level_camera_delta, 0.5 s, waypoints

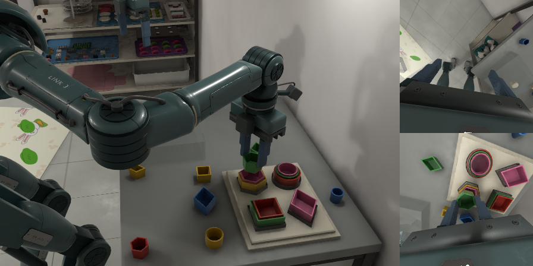R 113 520 647, 0 100 0, 64 0 -77, 39. L -190 424 1082, 0 100 0, 65 0 -76, 110. Base. Camera 612, 0 58 81, 100 0 0

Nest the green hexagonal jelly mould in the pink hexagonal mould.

R504504491499499500496 L500500500 B500500500
